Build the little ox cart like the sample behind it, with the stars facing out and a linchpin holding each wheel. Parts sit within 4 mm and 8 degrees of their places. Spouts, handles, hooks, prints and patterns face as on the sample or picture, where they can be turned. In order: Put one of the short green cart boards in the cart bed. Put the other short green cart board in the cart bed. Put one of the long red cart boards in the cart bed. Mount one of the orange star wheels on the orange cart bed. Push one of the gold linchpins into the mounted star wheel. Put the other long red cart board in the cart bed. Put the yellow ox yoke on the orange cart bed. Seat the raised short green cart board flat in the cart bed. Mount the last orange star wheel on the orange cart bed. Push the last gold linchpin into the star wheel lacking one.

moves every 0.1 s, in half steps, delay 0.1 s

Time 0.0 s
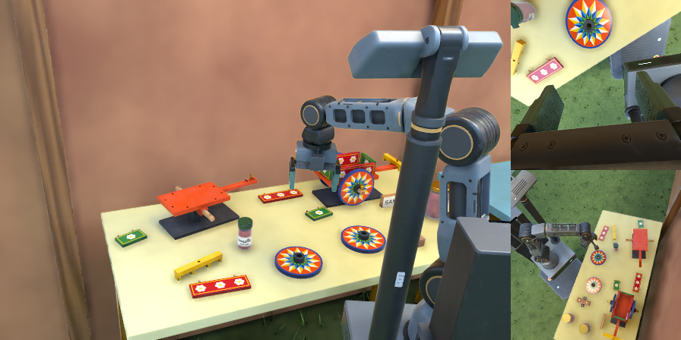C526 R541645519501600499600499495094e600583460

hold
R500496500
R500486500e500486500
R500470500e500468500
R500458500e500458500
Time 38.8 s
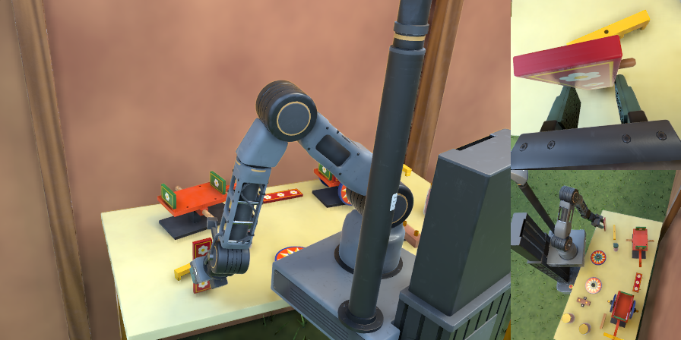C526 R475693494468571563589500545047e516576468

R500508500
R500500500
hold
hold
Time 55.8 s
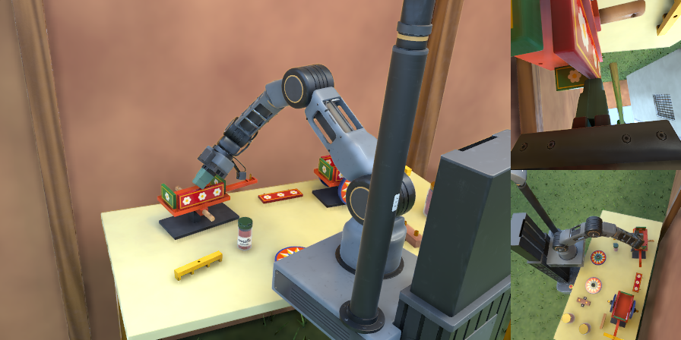C526 R464670565441570459557499418000e532583533

hold
hold
hold
hold
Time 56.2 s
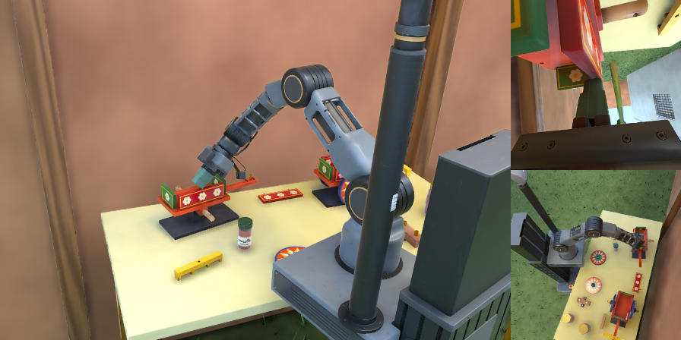C526 R463670566441570459557499418000e533583533

hold
R500498500
R503490497498496499500
R518476488498486499500
R539470477497474501540
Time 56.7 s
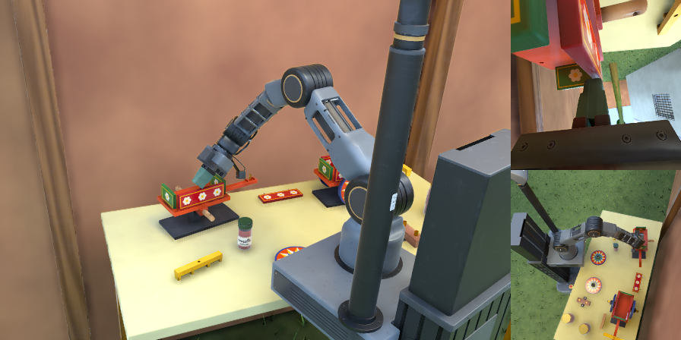C526 R464670565442570458558499418000e533582533

R569482461496460500540
R594498447494448500540
R608514440493442502540
R611524437493442502540
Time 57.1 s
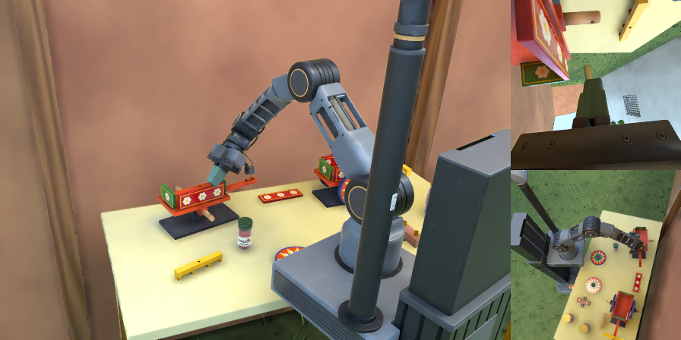C526 R477666557456568442578497437000e537578532

R613532437493442502540
R612538439491442501539
R612542441492444499500
R611546443494444500500
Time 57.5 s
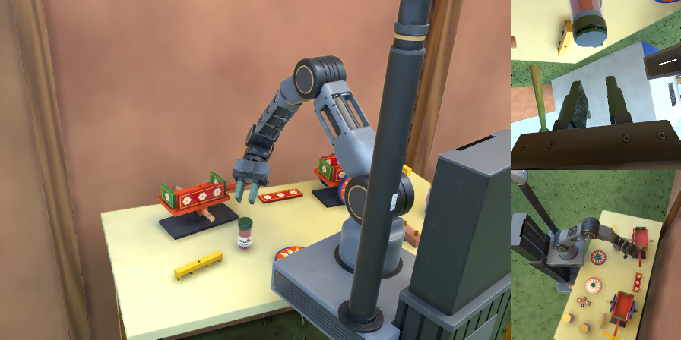C526 R501672544483564425597496475032e540577533

R610550445493442502500
R607554448493442502500
R598560453494442500500
R585564459494446500500
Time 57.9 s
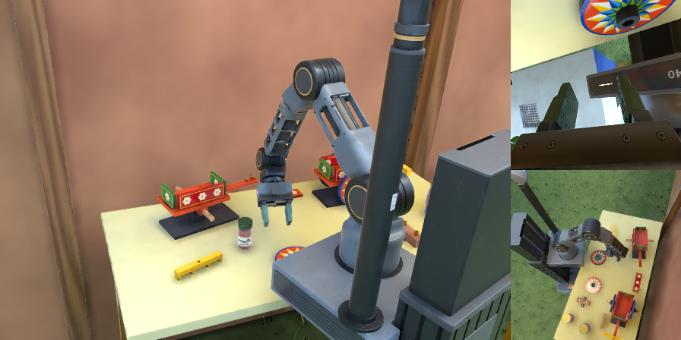C526 R525682532515560421599498517053e539579535

R560554472496456500500
R536538484497470501500
R516520493
R505508498500496500500
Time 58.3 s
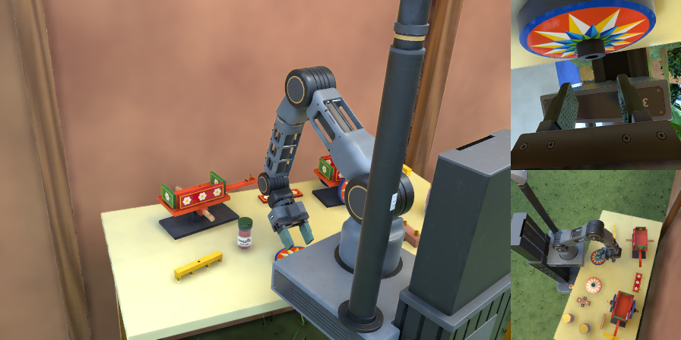C526 R539693525539557428588500547053e535585537

R502502501500498500500
R500500500
hold
R498506499
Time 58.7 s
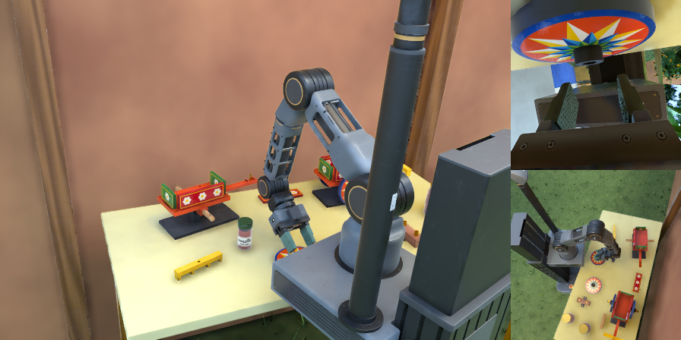C526 R539694525540557428587500549053e534586537

R498514499
R500522500
R500526500500498500500
R500524500
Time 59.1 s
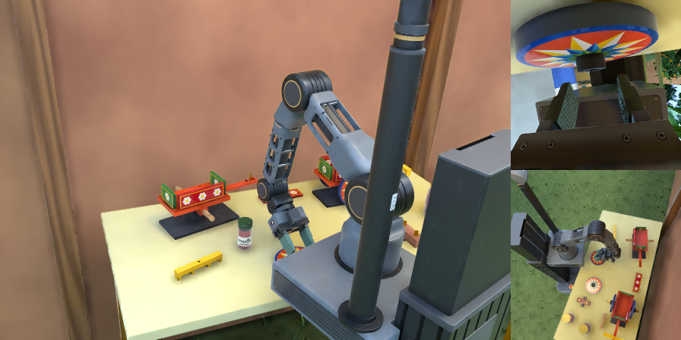C526 R539697525540557428587500549053e533588538

R500518500500500500460
R500512500500500500460
R500506500500500500460
hold
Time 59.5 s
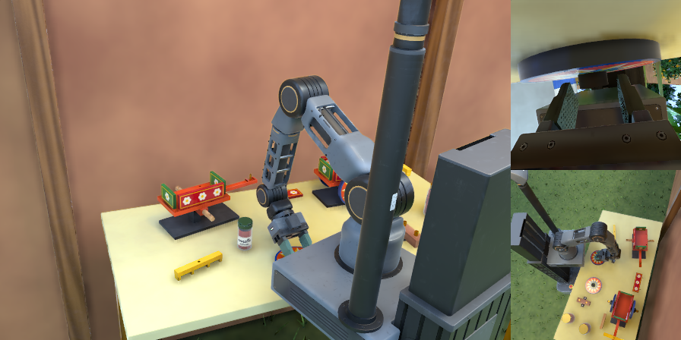C526 R539701525541557428587500550053e532592540

R500500500500500500460
R500500500500500500460
hold
hold
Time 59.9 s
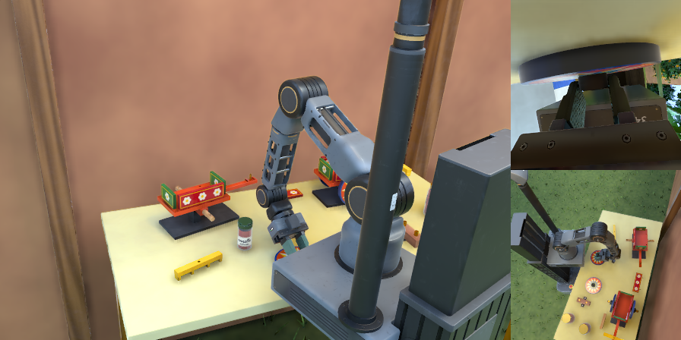C526 R539701525541557429587500550032e532592540

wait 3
R500494500502500501500
R499482502506498500500
R494462509517492500500
R485444516530484501500
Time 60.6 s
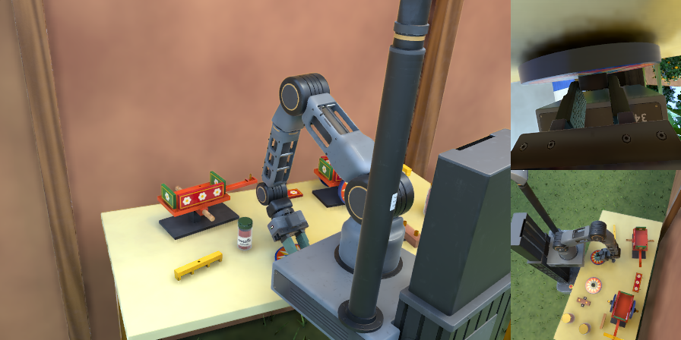C526 R539699525542559431586498551032e532590539

R475430520540476501500
R466422521549472502500
R457422522553472502500
R451426521553472502500
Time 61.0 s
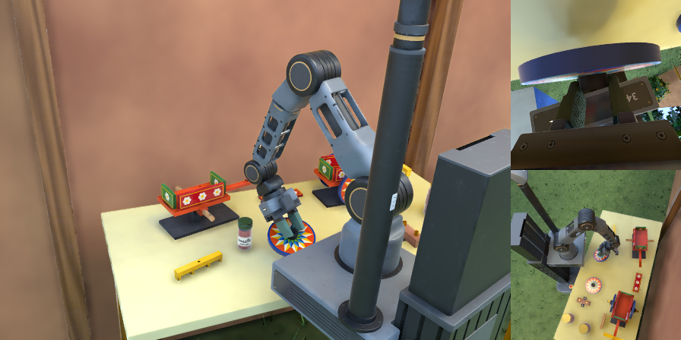C526 R533683529551578463576480562032e535572522

R443430518553472502500
R436432515553470502500
R429438515553470502500
R422446517552472504500
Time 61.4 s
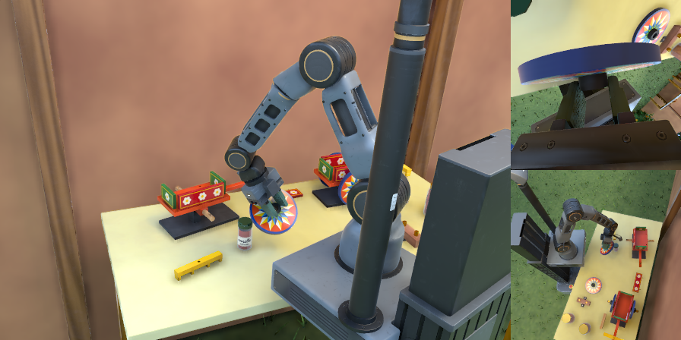C526 R520668534553584508562455564032e539561504

R419458515554472504500
R417470514555472502500
R416492516553472502500
R419512520553470502500
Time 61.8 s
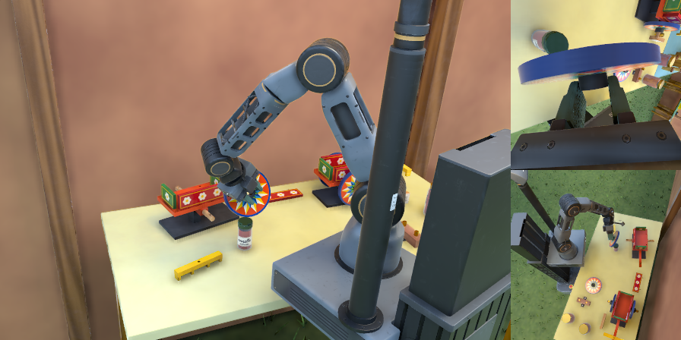C526 R502660537545573552550431553032e535560495

R430538519553470502500
R441560518549474502500
R456584519538480502500
R472600521525486501500
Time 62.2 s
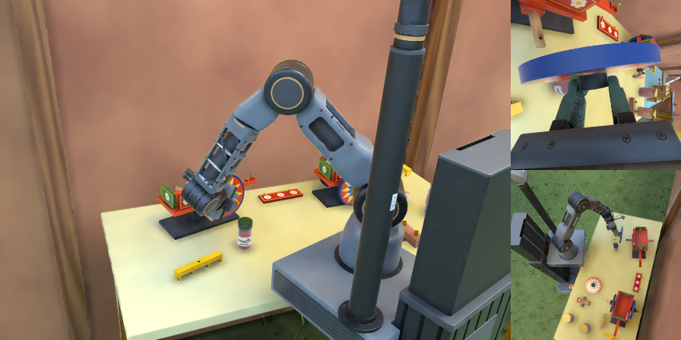C526 R487670541531547583542415533032e519572492

R485602522513492501500
R494592521
R498564516
R500534511
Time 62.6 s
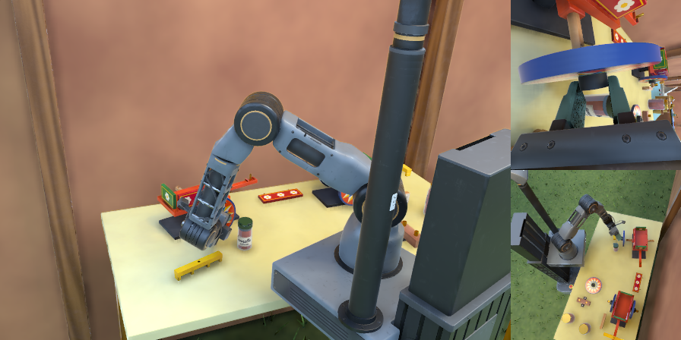C526 R484690546526540588541413528032e504590495

R500512506
R501502503
hold
hold
hold
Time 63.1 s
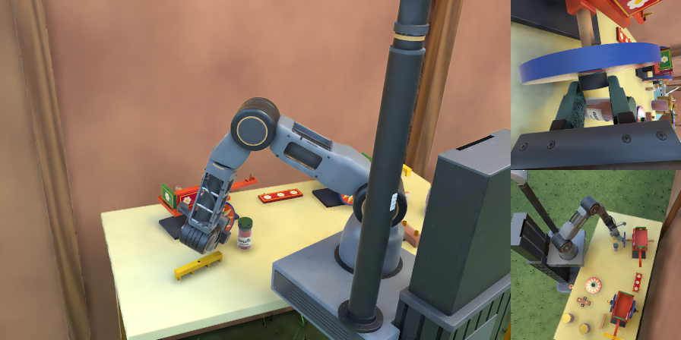C526 R484692547526540588541413528032e502594496

R503500503501500498500
R502498505501500496500
R499498508
R497500507
R494500509
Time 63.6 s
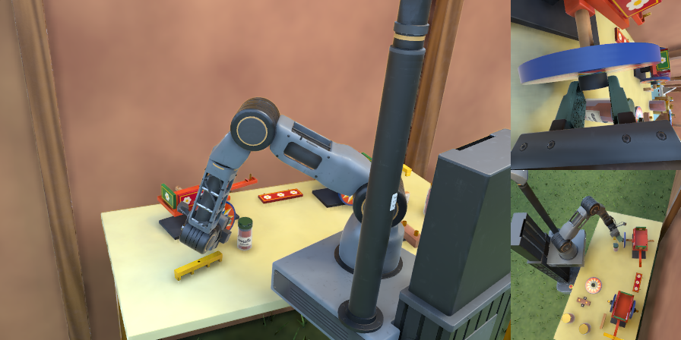C526 R484692548527540588539412528032e502594497

R493498508
R494498509
R496500509
R496500511
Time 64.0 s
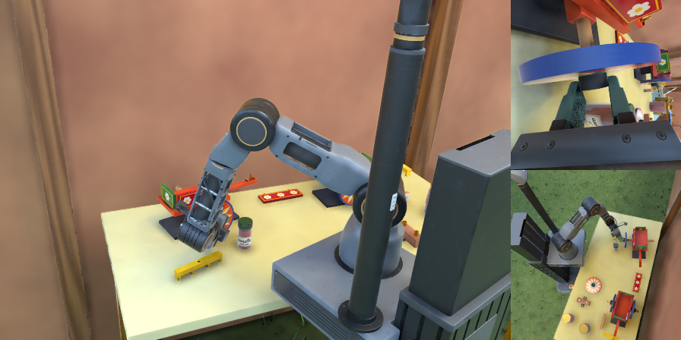C526 R482692549527540588539412528032e502595498

R494500510
R494500509
R494500509
R494498509
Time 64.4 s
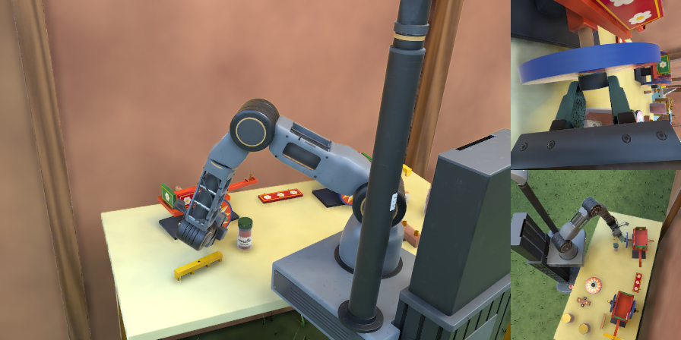C526 R481692551527540588539412528032e502596499

R494500509
R494500509
R494500509
R494498509
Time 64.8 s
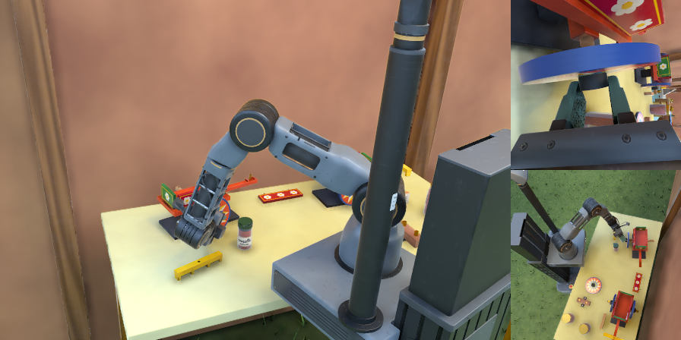C526 R480692553527540588539412528032e502596500

R494498509
R494500509
R494500509
R494498509
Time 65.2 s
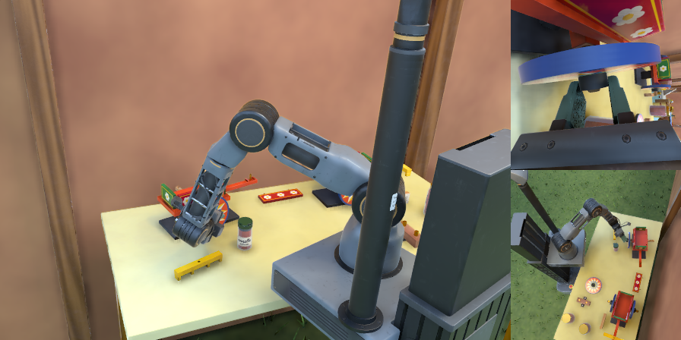C526 R478692555527540588539412528032e502597501

R494498509
R494500509
R494500509
R494500509
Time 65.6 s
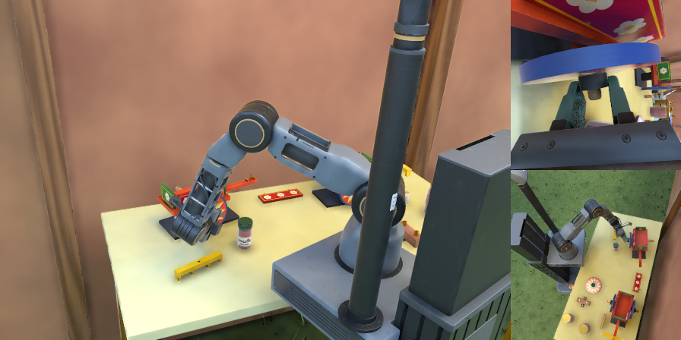C526 R477692557527540588539412528032e502598502

R494500509
hold
hold
hold
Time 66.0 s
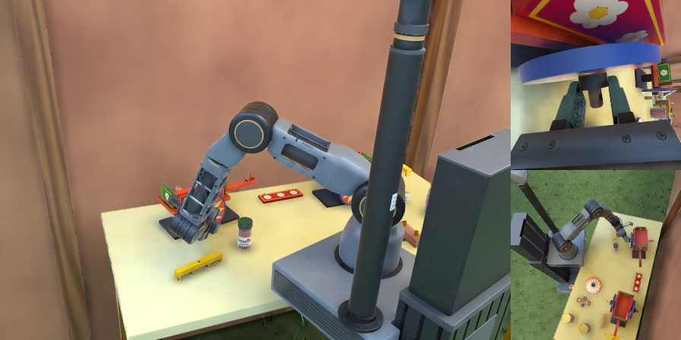C526 R476693558527540588539412528032e502598503

R500498500500500500513
hold
hold
R500500500
hold
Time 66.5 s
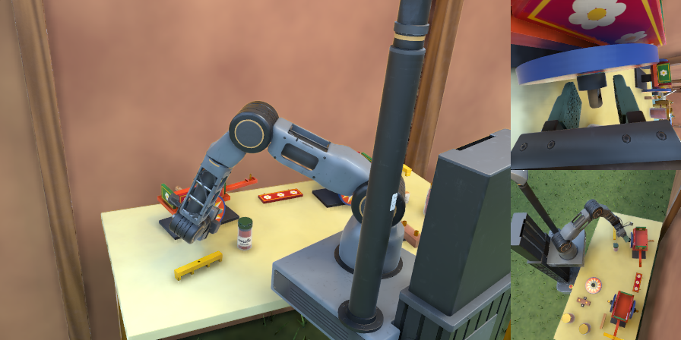C526 R476692558527540588539412528045e502598503

hold
hold
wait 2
R502498494
R503498486
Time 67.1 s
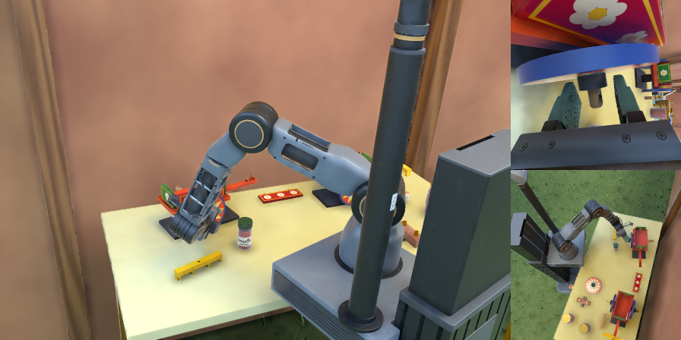C526 R476692558527540588539412528045e502598503

R505494476498500499500
R510490470493500497500
R519484462479500494500
R531478461465500490485
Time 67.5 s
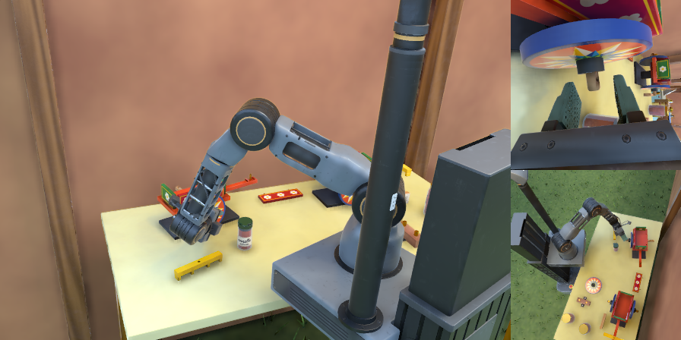C526 R478691553527543586538413532045e502596500

R544468459452500490500
R556462462444500490500
R570460465440502493500
R584460473439502495500
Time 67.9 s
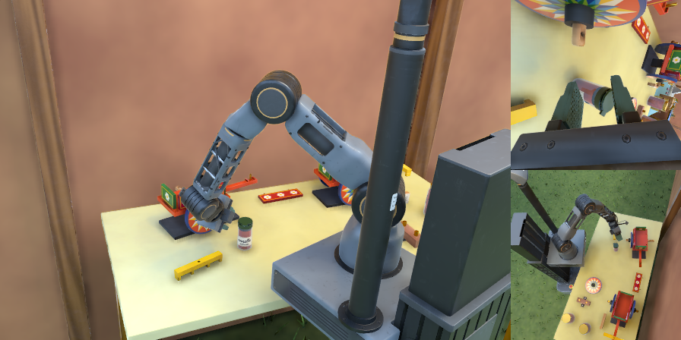C526 R488684544531569565532428561034e513579499

R599466483441504496500
R609476492443504497500
R616488501446506500500
R620498507450508502500
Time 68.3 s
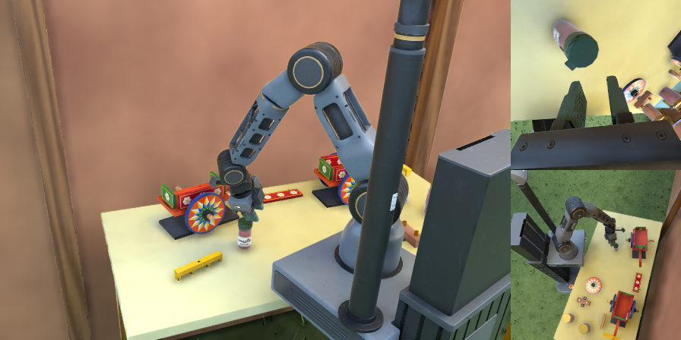C526 R510678540533589530533459585030e532564502

R618506510455508504500
R613510513461508506500
R610512516464510509500
R606514516469512513500
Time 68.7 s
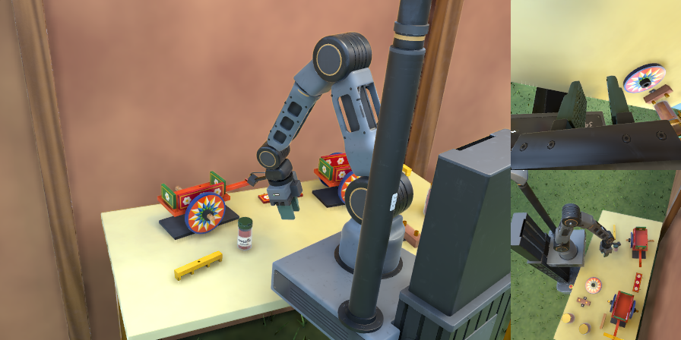C526 R535679542530595497540490591030e547559509

R599516516476514518500
R595516514479514520500
R595516516486514520500
R595516516491516522500
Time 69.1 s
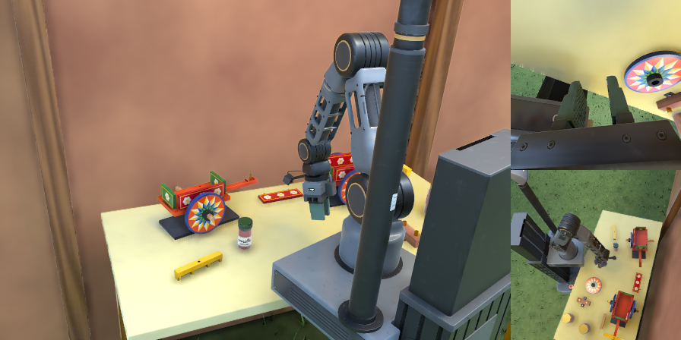C526 R556682545514596477549514586030e559559517

R595514514497516523500
R597514517502516522500
R600516518506516522500
R604516520513514520500
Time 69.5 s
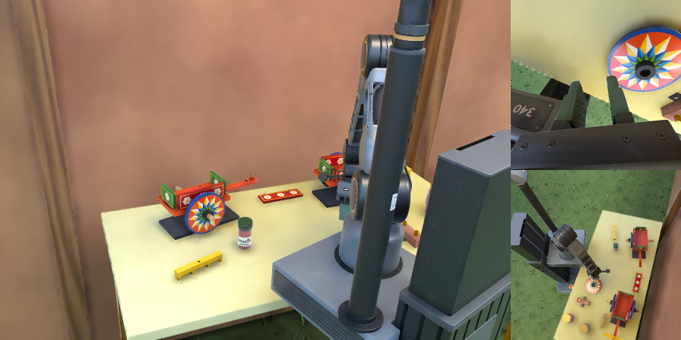C526 R576685548493597476556524580030e573561522

R608516519519512518500
R615516520522512515500
R619518521527510508500
R619516519529508503500
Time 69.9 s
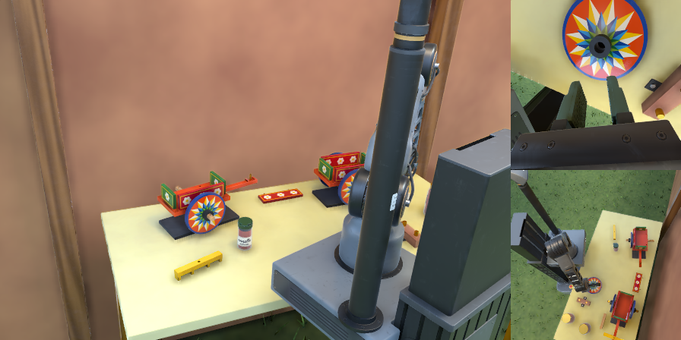C526 R600689552478597492560521577030e590564523

R616516516529506498500
R610516516526504495500
R585512512519500495500
R555506509513500494500
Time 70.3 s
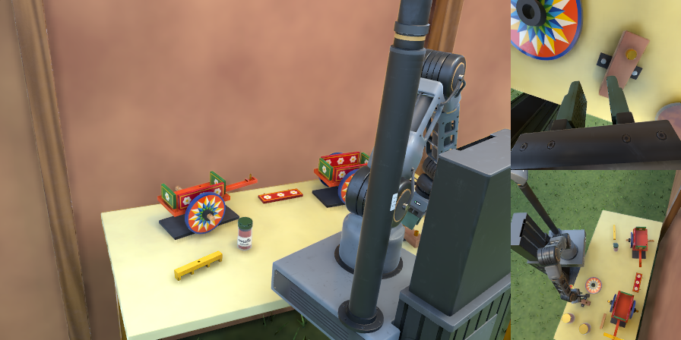C526 R623692556478597512563505577030e605569521

R526504504508500497500
hold
R502500501
hold
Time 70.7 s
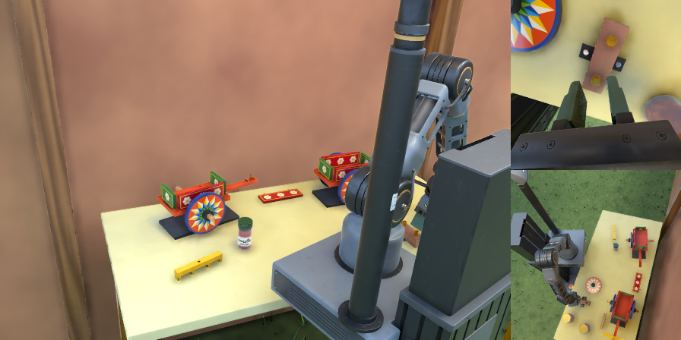C526 R628693556480596517563500578030e609570520

R499502502
R497508501
R497516501499500502500
R498524499
R498526499
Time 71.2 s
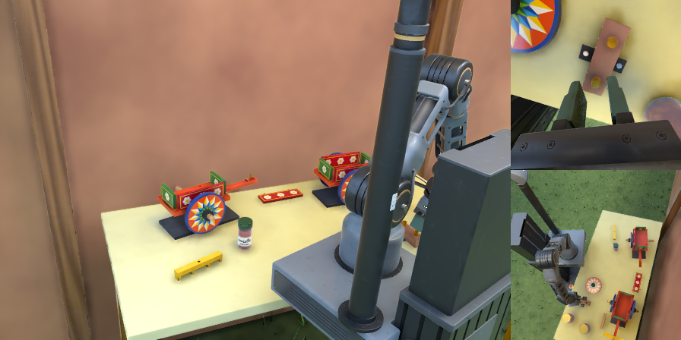C526 R628695557479596516563500578030e610572521

R498524499500502500500
R499518502500502500470
R500512500
R500506500
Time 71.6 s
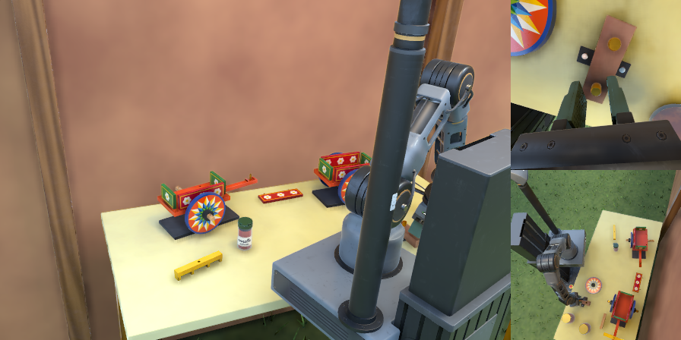C526 R628700557479596516564501577030e612575523

hold
hold
hold
hold
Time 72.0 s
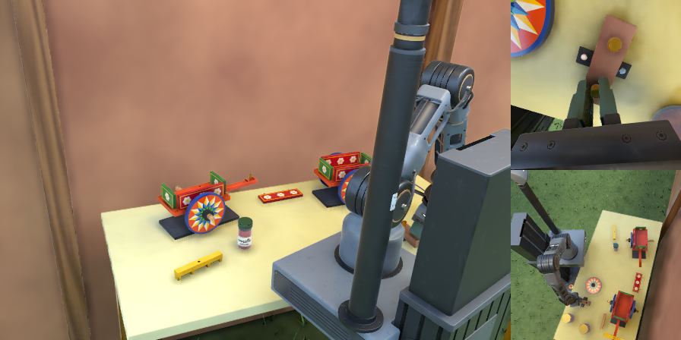C526 R628701557479596517564501577012e612576524

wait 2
R500494500
R500486500
R500478500
R498468499
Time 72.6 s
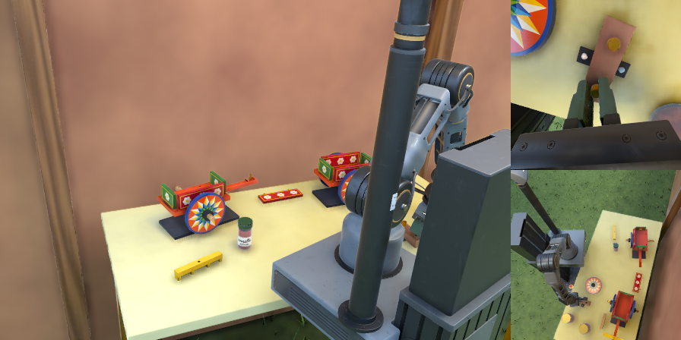C526 R628699557479596517564501577012e612575523

R489450500
R478434500500502500500
R458422498500504500500
R438418499500506500500
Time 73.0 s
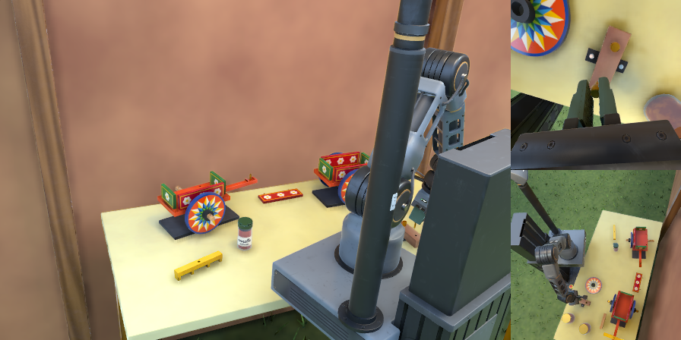C526 R625687557480596517565500576012e605567518

R416424499500506500500
R401434499499506502500
R392444500499504502500
R387454498501504503500
